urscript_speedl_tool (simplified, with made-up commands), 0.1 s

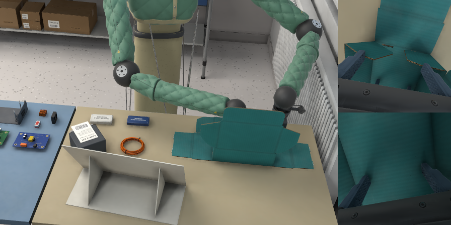R 352 1280 1353, 21 98 -2, -7 0 -100, 100. L 489 1197 1356, 1 99 10, -11 10 -99, 110. Base. Camera 2147, 3 63 78, 100 -4 0

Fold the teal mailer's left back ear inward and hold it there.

right: speedl(in_tool([0.037, -0.017, -0.177, -0.01, -0.01, 0.09]), a=5)
right: rq_move(23)
left: speedl(in_tool([0.003, 0.054, 0.029, -0.22, 0.00, 0.02]), a=5)
left: rq_move(48)
set_base([0.000, 0.000, 0.00])
